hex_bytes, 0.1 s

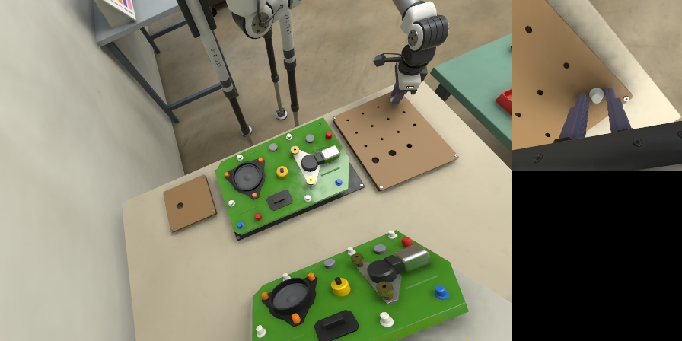R 326 687 527, -1 100 0, 17 1 99, 25. Base. Camera 705, -18 90 40, 98 20 0

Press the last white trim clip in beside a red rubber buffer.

7FE803807800800800FFF800800800
